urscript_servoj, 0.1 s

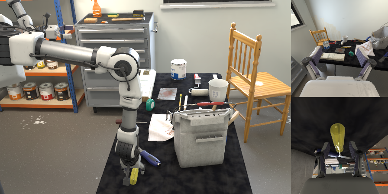R joints 83 41 92 -74 34 -14, 394 -437 29, 32 32 -89, -71 71 0, 58. L joints 131 48 134 118 -64 -33, 531 268 456, 84 -53 -7, -54 -83 -16, 96. Torso joints 833. Camera -147 -1257 890, 53 71 -47, 78 -62 -4
servoj([1.4436, 0.7166, 1.6142, -1.2883, 0.5852, -0.2458]) # right
rq_move(101) # right
servoj([2.2876, 0.8410, 2.3352, 2.0511, -1.1144, -0.5813]) # left
rq_move(0) # left
set_torso([0.833])

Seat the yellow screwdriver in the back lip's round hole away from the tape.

servoj([1.4208, 0.7009, 1.5920, -1.2801, 0.5967, -0.2354]) # right
servoj([2.2858, 0.8379, 2.3329, 2.0511, -1.1164, -0.5785]) # left
